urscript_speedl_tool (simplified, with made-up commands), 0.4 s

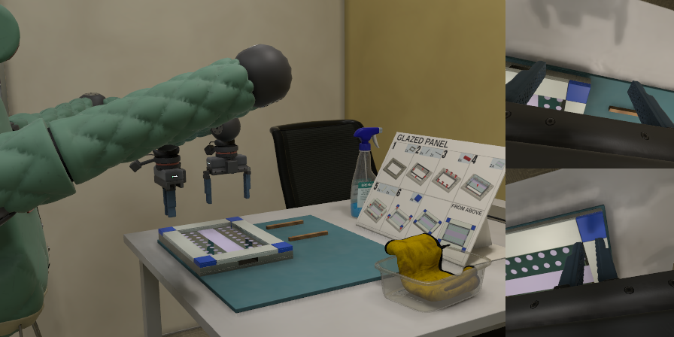R -234 384 1504, 0 100 0, -44 0 90, 16. L -84 382 1650, 0 100 0, 90 0 44, 110. Camera 476, -1 18 98, 100 3 0

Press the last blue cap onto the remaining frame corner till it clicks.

right: speedl(in_tool([-0.092, -0.064, -0.207, 0.01, -0.01, 0.00]), a=5)
right: rq_move(43)
left: speedl(in_tool([-0.001, -0.002, -0.001, 0.00, 0.00, 0.00]), a=5)
left: rq_move(0)
